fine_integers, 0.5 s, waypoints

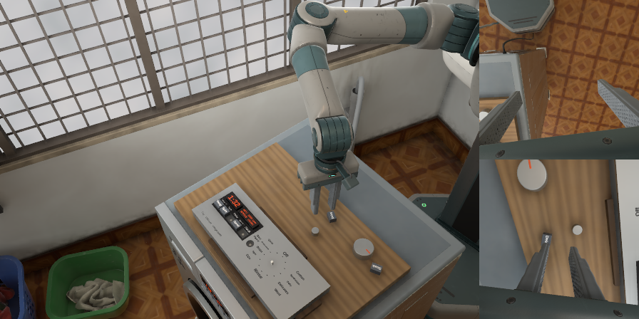R 656 -170 87, 1 -1 -100, 90 -43 2, 34. L 509 262 268, 0 0 -100, 0 100 0, 128. Camera 1179 242 1049, -37 -53 -76, -76 64 -8
65623,-17018,8725,26455,16673,109,3387,50891,26201,26781,21,-31391,20,12800

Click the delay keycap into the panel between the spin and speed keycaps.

63486,-15564,7492,26795,16303,2,3387,50957,26202,26745,19,-31405,-3,12800
